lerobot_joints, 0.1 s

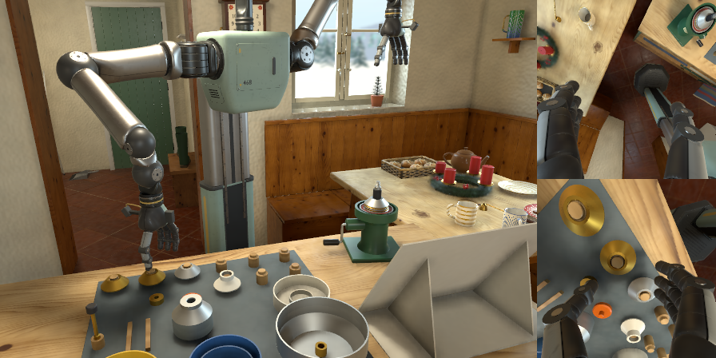R joints 89 89 -126 107 -55 -10 -21, 318 -509 91, -1 1 -100, -59 81 2, 82, tips 0 -52 145, 23 49 147, 0 48 147, -23 49 147. L joints 8 141 6 115 -78 52 -151, 364 427 567, 0 0 -100, 0 -100 0, 126, tips 0 76 145, 23 -74 147, 0 -74 147, -23 -74 147. Torso joints 921. Base. Camera 1230 -857 607, -74 60 -31, 63 77 -2
{"right_j1.pos": 88.9, "right_j2.pos": 88.8, "right_j3.pos": -125.6, "right_j4.pos": 107.3, "right_j5.pos": -54.9, "right_j6.pos": -9.5, "right_j7.pos": -20.9, "right_grip.pos": 65, "right_thumb_x.pos": 0.0, "right_thumb_y.pos": -51.5, "right_thumb_z.pos": 145.2, "right_index_x.pos": 23.0, "right_index_y.pos": 49.0, "right_index_z.pos": 147.1, "right_middle_x.pos": 0.0, "right_middle_y.pos": 48.4, "right_middle_z.pos": 146.9, "right_ring_x.pos": -23.0, "right_ring_y.pos": 49.2, "right_ring_z.pos": 147.1, "left_j1.pos": 8.4, "left_j2.pos": 140.6, "left_j3.pos": 6.2, "left_j4.pos": 114.6, "left_j5.pos": -78.4, "left_j6.pos": 51.7, "left_j7.pos": -150.9, "left_grip.pos": 100, "left_thumb_x.pos": 0.0, "left_thumb_y.pos": 75.7, "left_thumb_z.pos": 144.9, "left_index_x.pos": 23.0, "left_index_y.pos": -74.0, "left_index_z.pos": 146.6, "left_middle_x.pos": 0.0, "left_middle_y.pos": -74.0, "left_middle_z.pos": 146.6, "left_ring_x.pos": -23.0, "left_ring_y.pos": -74.0, "left_ring_z.pos": 146.5, "t1.pos": 921.1, "forward.pos": 0.0, "left.pos": 0.0, "turn_left.pos": 0.0}

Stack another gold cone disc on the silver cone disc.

{"right_j1.pos": 87.2, "right_j2.pos": 89.6, "right_j3.pos": -126.1, "right_j4.pos": 104.2, "right_j5.pos": -52.4, "right_j6.pos": -8.1, "right_j7.pos": -24.9, "right_grip.pos": 65, "right_thumb_x.pos": 0.0, "right_thumb_y.pos": -51.1, "right_thumb_z.pos": 145.2, "right_index_x.pos": 23.0, "right_index_y.pos": 49.3, "right_index_z.pos": 147.1, "right_middle_x.pos": 0.0, "right_middle_y.pos": 48.7, "right_middle_z.pos": 146.9, "right_ring_x.pos": -23.0, "right_ring_y.pos": 49.6, "right_ring_z.pos": 147.0, "left_j1.pos": 8.3, "left_j2.pos": 140.7, "left_j3.pos": 6.2, "left_j4.pos": 114.5, "left_j5.pos": -78.4, "left_j6.pos": 51.7, "left_j7.pos": -150.9, "left_grip.pos": 100, "left_thumb_x.pos": 0.0, "left_thumb_y.pos": 75.7, "left_thumb_z.pos": 144.9, "left_index_x.pos": 23.0, "left_index_y.pos": -74.0, "left_index_z.pos": 146.5, "left_middle_x.pos": 0.0, "left_middle_y.pos": -74.0, "left_middle_z.pos": 146.5, "left_ring_x.pos": -23.0, "left_ring_y.pos": -74.0, "left_ring_z.pos": 146.5, "t1.pos": 921.1, "forward.pos": 0.1, "left.pos": 0.1, "turn_left.pos": 0.0}
